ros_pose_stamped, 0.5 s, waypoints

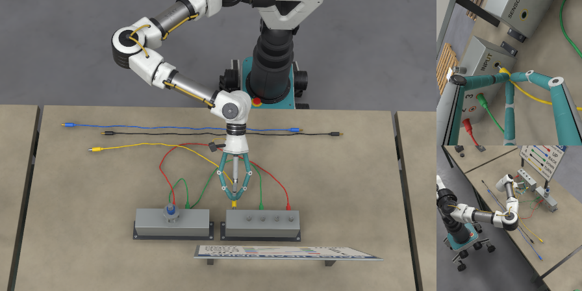R 696 -167 57, 76 0 -65, -65 0 -76, 3, tips 0 -6 198, 6 5 199, -7 6 199. Base. Camera 1305 -237 1703, -43 1 -90, -2 100 2
pose: {position: {x: 0.6956, y: -0.1672, z: 0.0570}, orientation: {x: -0.642, y: 0.642, z: -0.296, w: 0.297}}
gripper: {position: 0.0030}
thumb: {thumb_x: 0.0000, thumb_y: -0.0065, thumb_z: 0.1979}
index: {index_x: 0.0057, index_y: 0.0055, index_z: 0.1995}
middle: {middle_x: -0.0075, middle_y: 0.0056, middle_z: 0.1995}
base: {forward: 0.0000, left: 0.0000, turn_left: 0.000}

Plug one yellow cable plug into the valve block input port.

pose: {position: {x: 0.7103, y: -0.1667, z: 0.0576}, orientation: {x: -0.642, y: 0.643, z: -0.295, w: 0.295}}
gripper: {position: 0.0061}
thumb: {thumb_x: 0.0000, thumb_y: 0.0054, thumb_z: 0.1939}
index: {index_x: -0.0108, index_y: -0.0061, index_z: 0.1914}
middle: {middle_x: 0.0095, middle_y: -0.0054, middle_z: 0.1914}
base: {forward: 0.0000, left: 0.0006, turn_left: 0.000}
